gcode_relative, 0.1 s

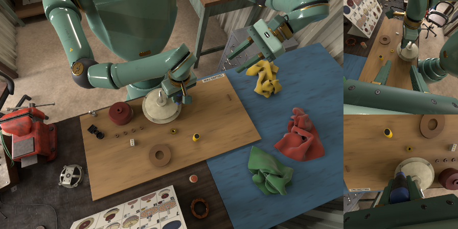R 485 52 215, 2 1 -100, 15 -99 -1, 29. L 500 237 360, -1 -71 -70, -100 1 0, 45. Base. Camera 770 -78 801, -36 13 -93, 34 94 0

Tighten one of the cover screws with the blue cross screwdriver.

T1 G91 G1 X-0.4 Y-0.8 Z0.9 A0.6 B0.3 C-10.6 S18.9
